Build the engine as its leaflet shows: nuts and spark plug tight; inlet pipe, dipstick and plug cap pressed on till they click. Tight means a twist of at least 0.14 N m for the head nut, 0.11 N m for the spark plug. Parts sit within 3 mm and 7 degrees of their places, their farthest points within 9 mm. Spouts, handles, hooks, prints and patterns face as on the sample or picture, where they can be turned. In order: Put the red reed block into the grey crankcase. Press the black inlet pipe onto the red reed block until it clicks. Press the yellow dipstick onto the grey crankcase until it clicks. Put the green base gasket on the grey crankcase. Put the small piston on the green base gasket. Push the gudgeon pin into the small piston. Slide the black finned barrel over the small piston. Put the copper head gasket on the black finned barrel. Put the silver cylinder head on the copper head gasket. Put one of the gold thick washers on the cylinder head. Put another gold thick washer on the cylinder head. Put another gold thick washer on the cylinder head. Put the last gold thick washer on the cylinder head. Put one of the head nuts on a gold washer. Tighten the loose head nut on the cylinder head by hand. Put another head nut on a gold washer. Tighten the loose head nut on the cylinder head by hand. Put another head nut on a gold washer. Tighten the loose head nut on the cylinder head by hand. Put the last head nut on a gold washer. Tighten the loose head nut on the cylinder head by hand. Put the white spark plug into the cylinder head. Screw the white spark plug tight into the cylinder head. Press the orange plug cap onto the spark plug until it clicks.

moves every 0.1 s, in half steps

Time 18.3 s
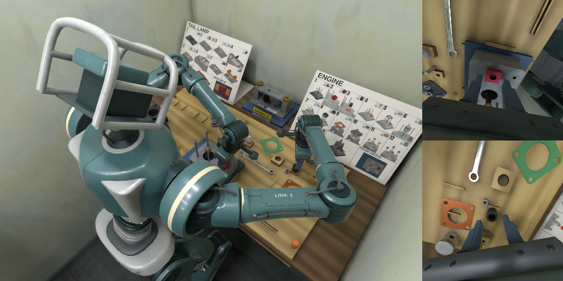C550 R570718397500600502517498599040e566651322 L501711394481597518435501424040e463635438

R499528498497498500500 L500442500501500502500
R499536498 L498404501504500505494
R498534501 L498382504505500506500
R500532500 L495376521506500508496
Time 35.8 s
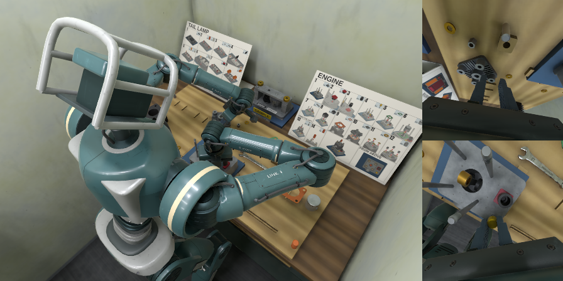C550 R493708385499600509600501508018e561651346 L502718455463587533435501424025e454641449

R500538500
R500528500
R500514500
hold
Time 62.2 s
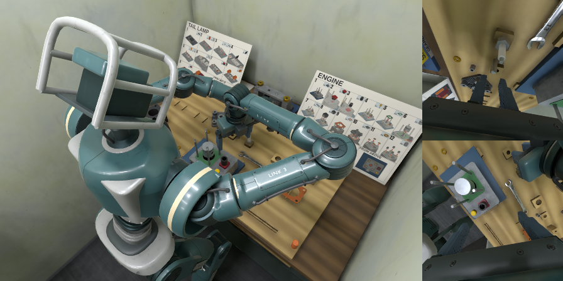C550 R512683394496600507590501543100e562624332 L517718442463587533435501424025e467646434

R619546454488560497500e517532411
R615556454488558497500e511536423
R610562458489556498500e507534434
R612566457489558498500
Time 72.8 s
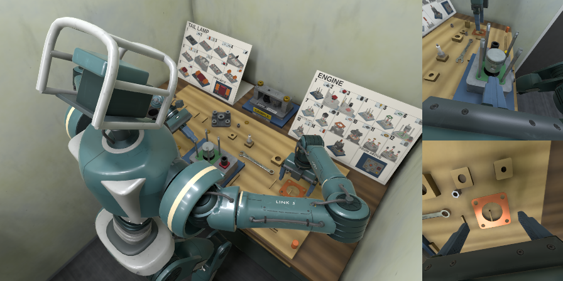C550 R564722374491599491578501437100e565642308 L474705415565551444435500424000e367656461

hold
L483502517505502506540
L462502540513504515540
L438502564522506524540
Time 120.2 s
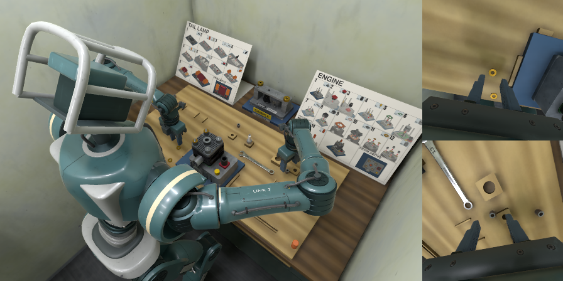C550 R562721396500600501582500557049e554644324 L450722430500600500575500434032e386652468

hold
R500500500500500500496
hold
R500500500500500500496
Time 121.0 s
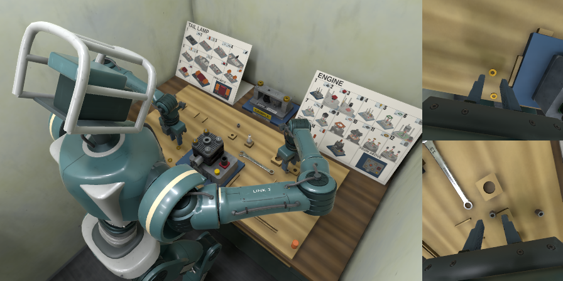C550 R562721396500600501582500557033e554644324 L450722430500600500575500434032e386652468

hold
R500500500500500500496
L500508500
L500530500
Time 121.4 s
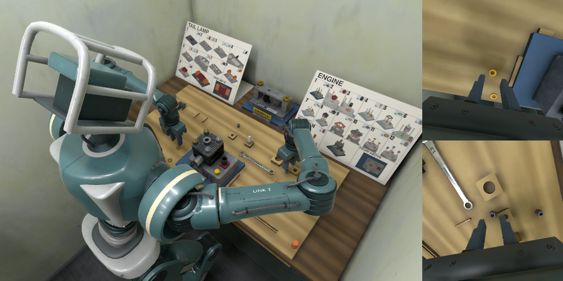C550 R562721396500600501582500557029e554644324 L450723430500600500575500434032e386652468

L500548500
L501554502
L501546502
L500526500
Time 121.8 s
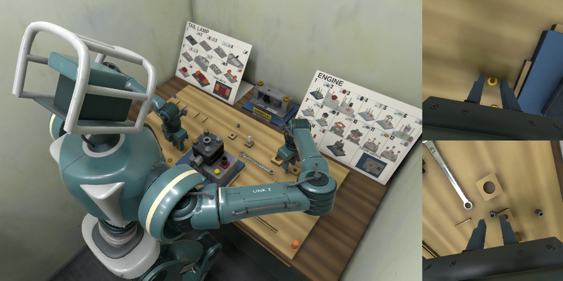C550 R562721396500600501582500557029e554644324 L450733430500600500575500434032e387657467

hold
hold
L500502500500500500497
hold
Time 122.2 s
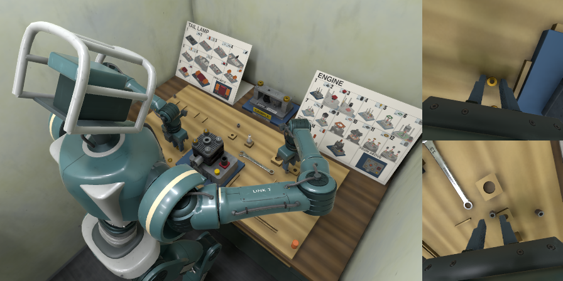C550 R562721396500600501582500557029e554644324 L450733430501600500575500434029e387658467

L498502501500500500497
hold
L498502501500500500497
hold
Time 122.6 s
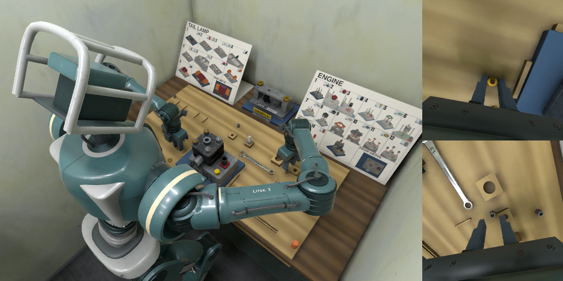C550 R562721396500600501582500557029e554644324 L450733430501600500575499434023e387658467

L499502498500500500497
hold
L499502498500500500497
hold
L500502500498500501497
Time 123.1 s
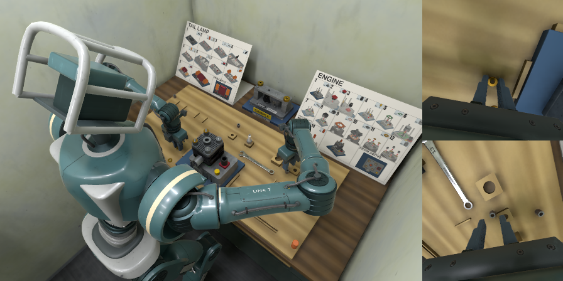C550 R562721396500600501582500557029e554644324 L450733430501600500575499434019e387658467

hold
hold
L500476500
L500448500
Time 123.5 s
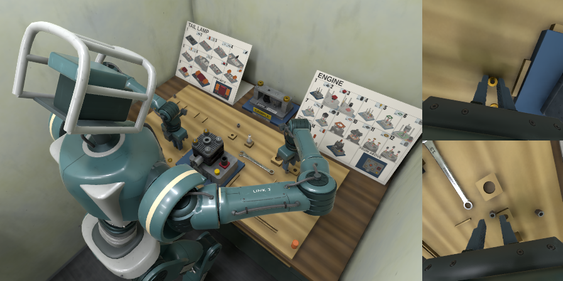C550 R562721396500600501582500557029e554644324 L450730430500600499575499434019e387657467

L502410499e490452507
L502386499e492442506
L505374496e501434504
L513376493
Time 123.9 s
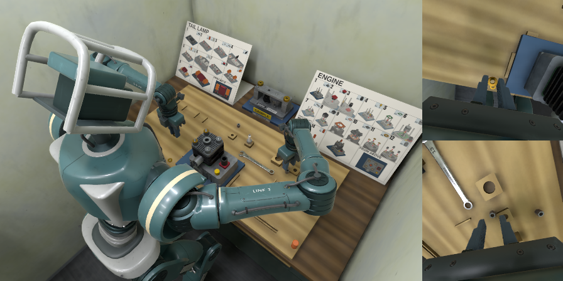C550 R562721396500600500582500557029e554644324 L451707430501600500575499434019e385646468

L534384483
L559398469
L586424455
L602448446
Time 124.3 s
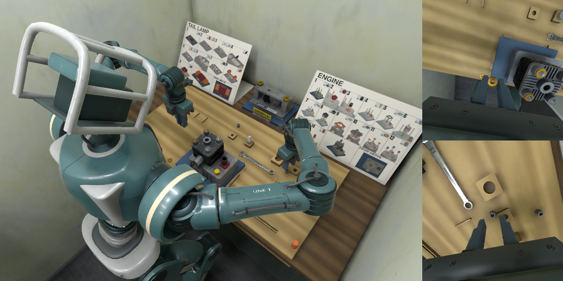C550 R562721396500600501582500557029e554644324 L465688423500600500575500434019e399636467

L609468443500498500500
L612478444
L612486444
L603494448
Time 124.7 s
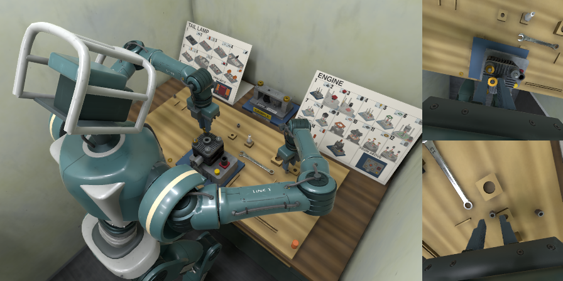C550 R562721396500600501582500557029e554644324 L487684411499600500576500435019e425632459

L580508460
L551520475
L525518490
L509508499
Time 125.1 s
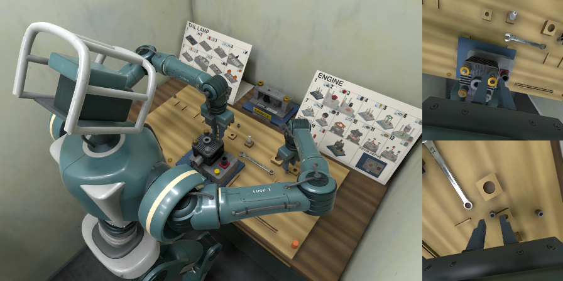C550 R562721396500600501582500557029e554644324 L497686406500600500576500435019e436633452

hold
hold
L498512501
L498522501
L498524501
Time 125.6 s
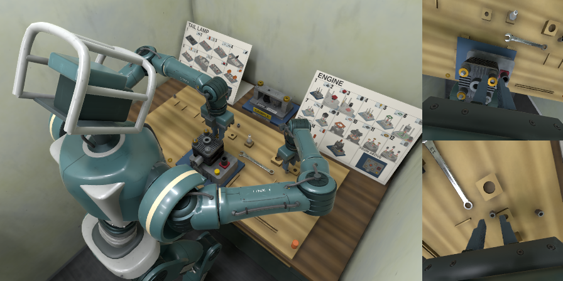C550 R562721396500600501582500557029e554644324 L497689406500600500576500435019e436634452

L500522500
L500514500
hold
hold
L500502500500500500513
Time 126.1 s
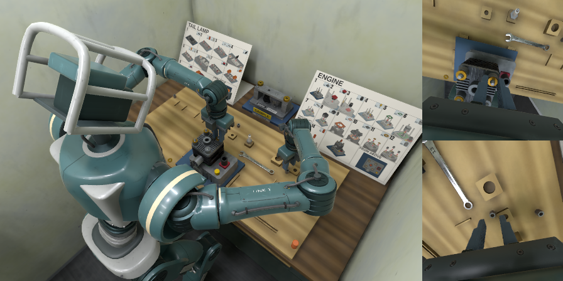C550 R562721396500600501582500557029e554644324 L497691406500600500576500435019e436636452

hold
hold
hold
hold
hold
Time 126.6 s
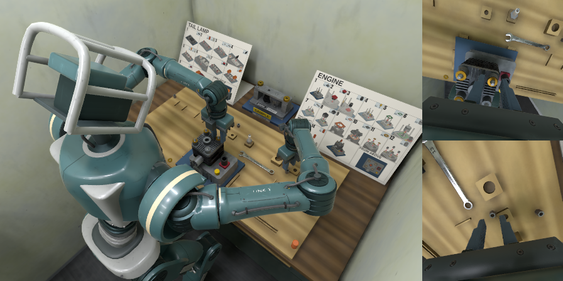C550 R562721396500600501582500557029e554644324 L497692406500600500576500435032e436636452

L500494500
L500484500
L496468501
L488452501
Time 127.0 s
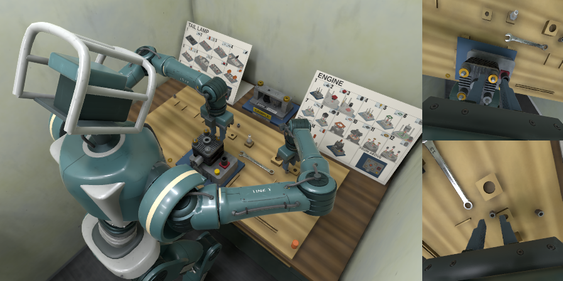C550 R562721396500600501582500557029e554644324 L496687406500600500576500435032e436634452

L461450504
L418466510e440472533
L386490516e412486549
L374516517
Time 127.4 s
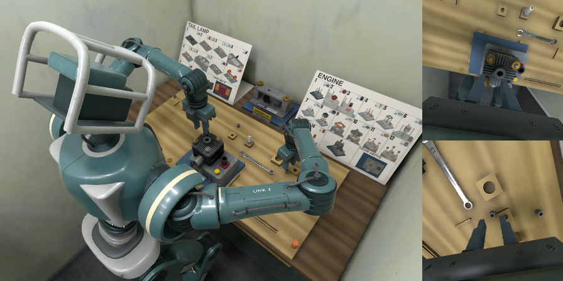C550 R562721396500600501582500557029e554644324 L478682409501600500576499435032e425629458

L372534518
L371542517
L380552515
L396566513
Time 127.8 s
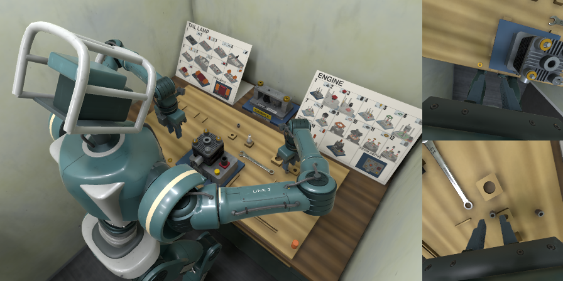C550 R562721396500600501582500557029e554644324 L453691412501600500576499435032e403634466

L423578513
L458584513
L480590510
L487594502
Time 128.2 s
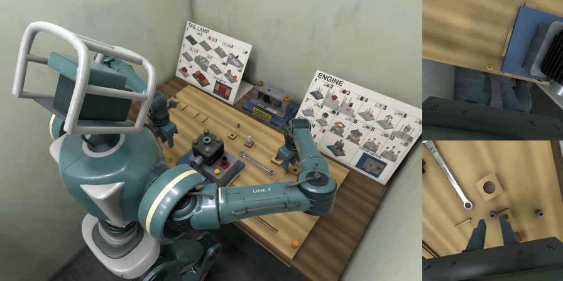C550 R562721396500600501582500557029e554644324 L445709414500600499576499435032e392645468

L486588498e493548497
L485574496e496538495
L489550495e496524498
L496522498
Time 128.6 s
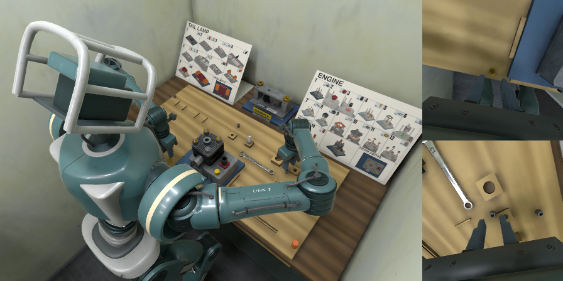C550 R562721396500600501582500557029e554644324 L442722413500600499576499435032e391653468

L500504500
hold
hold
L501524502
L501548502500502500500
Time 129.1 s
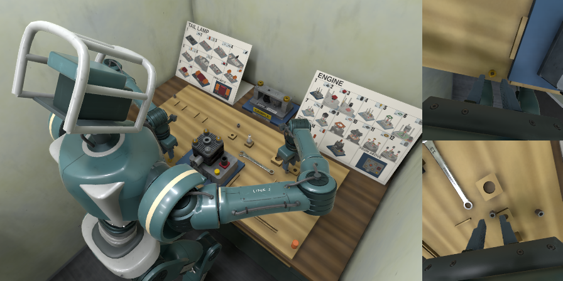C550 R562721396500600501582500557029e554644324 L442725414500600499576499435032e391654467

L500558500
L500548500
L499530498
L500510500
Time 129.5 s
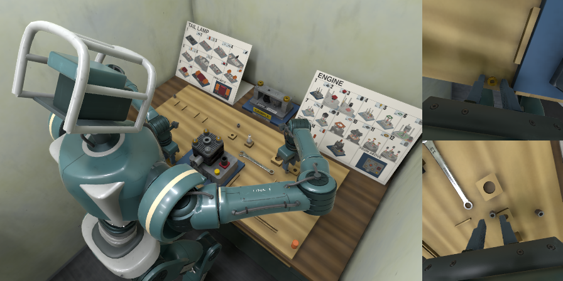C550 R562721396500600501582500557029e554644324 L442733413500600499575499434032e391660466

hold
hold
L500502500500500500497
hold
L500502500500500500497
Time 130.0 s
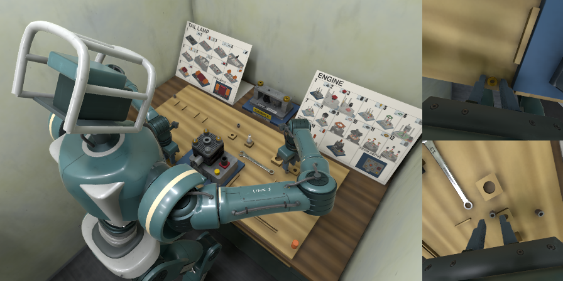C550 R562721396500600501582500557029e554644324 L442733413501600500575499434029e391660466

hold
L500502500500500500497
hold
L500502500500500500497
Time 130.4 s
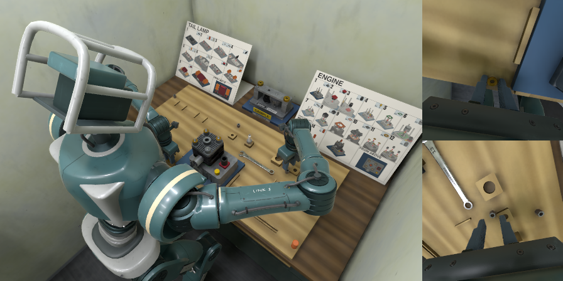C550 R562721396500600501582500557029e554644324 L442733413501600500575499434023e391660466

hold
L498502501500500500497
hold
L500502500500500500497
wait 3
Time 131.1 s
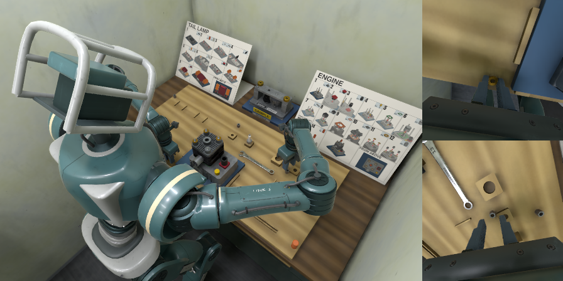C550 R562721396500600501582500557029e554644324 L442733414501600500575499434018e391660466

L499478498
L500450500
L507416503e501448509
L510392503e504432509
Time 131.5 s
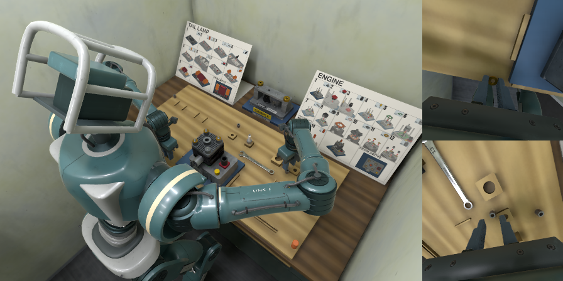C550 R562721396500600501582500557029e554644324 L443724414501600499575499434018e391655467

L515378504e509426506
Re502502499 L519378499e514430502
L525384484e533432498
L536396471
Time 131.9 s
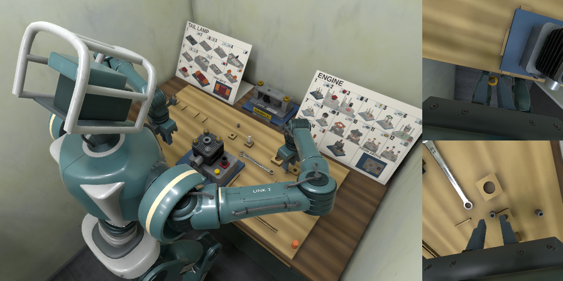C550 R562721396500600501582500557029e554644324 L447699413501600500575499434018e394640468

L563418462
L590442454
L606462453
L611474452
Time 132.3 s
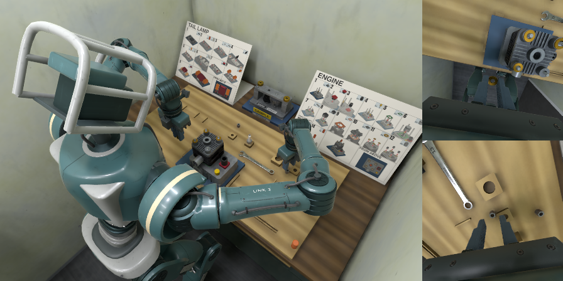C550 R562721396500600501582500557029e554644324 L463686405500600500575500434018e415632463

L608484451
L602492456499498498500
L578508468
L552520480
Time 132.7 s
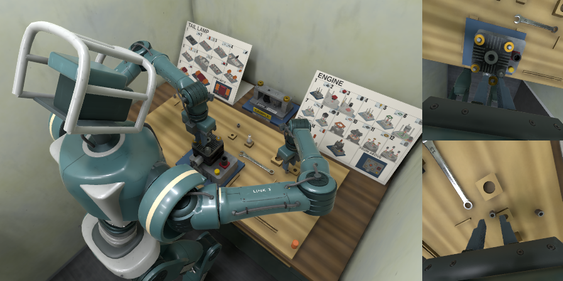C550 R562721396500600501582500557029e554644324 L483684396500600500576500435018e434630453

L525518490
hold
hold
hold
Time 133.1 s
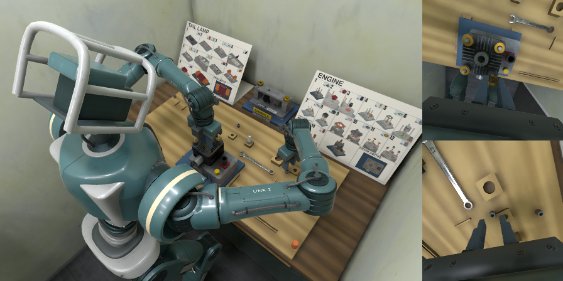C550 R562721396500600501582500557029e554644324 L486686394500600500576499435018e436632451

L498512501
L498522501
L500526500
L502520499
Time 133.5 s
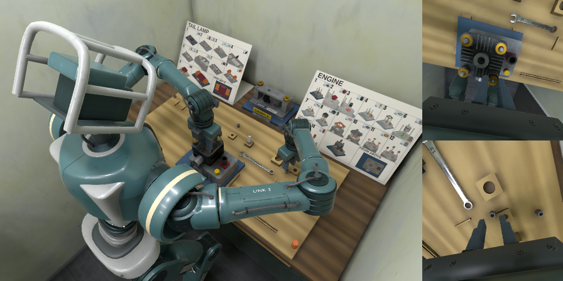C550 R562721396500600501582500557029e554644324 L486690394501600500576499435018e436633452

L500514500
hold
hold
hold
L500502500500500500508
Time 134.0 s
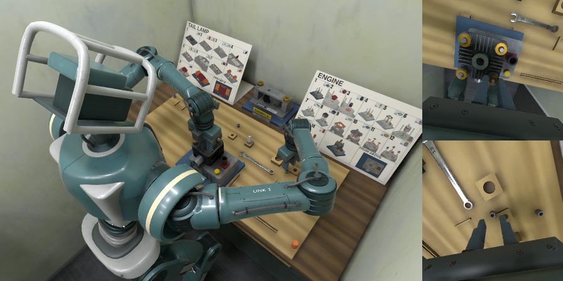C550 R562721396500600501582500557029e554644324 L486691394501600500576499435018e436634452

hold
hold
L500500500
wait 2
L500494500
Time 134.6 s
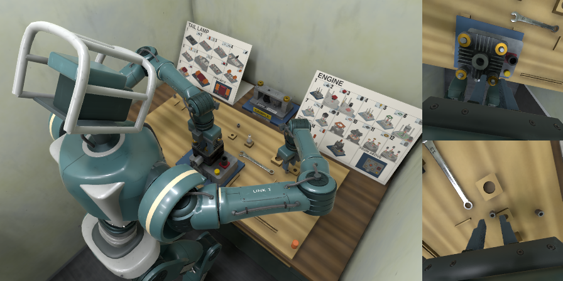C550 R562721396500600501582500557029e554644324 L486691394501600500576499435026e436634452

L500484500
L500480500
hold
hold
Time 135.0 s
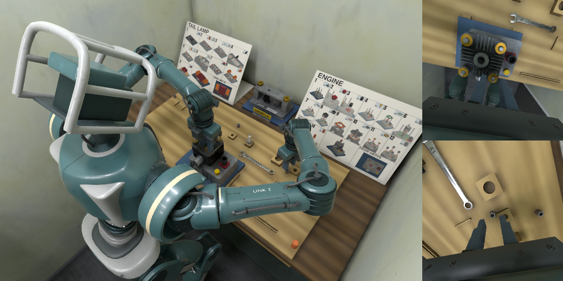C550 R562721396500600501582500557029e554644324 L486689394501600500576499435026e436633452

hold
R500516500500526500500 L505476506500496500500
R500532500501548502500 L510456520500490500500
R499540498501538502500 L528468556500482500500
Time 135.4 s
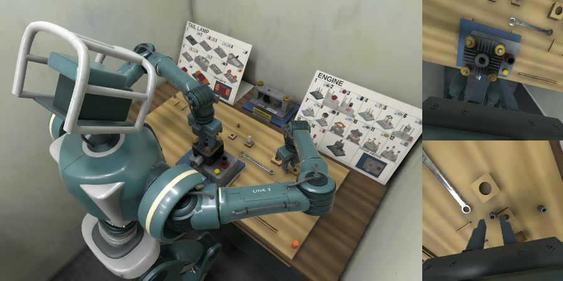C550 R562724396499600501591500543029e554646324 L487684396501600500578499437026e435631452

R498536501 L544498592500476500500
R498522501 L551528609500474500500
L552546610500478500500
R500500500 L553558607500480500500
